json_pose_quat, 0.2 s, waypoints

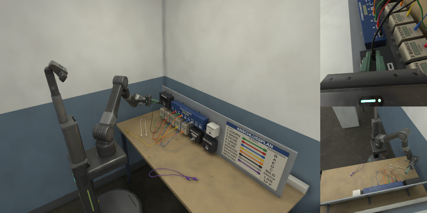R 670 183 260, 62 -78 -12, -2 14 -99, 11. Base. Camera -243 -1195 1053, 50 74 -45, 82 -57 -3
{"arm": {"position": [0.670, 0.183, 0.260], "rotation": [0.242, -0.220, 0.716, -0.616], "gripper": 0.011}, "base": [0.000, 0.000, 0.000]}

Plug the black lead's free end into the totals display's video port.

{"arm": {"position": [0.690, 0.203, 0.230], "rotation": [0.211, -0.206, 0.683, -0.669], "gripper": 0.000}}
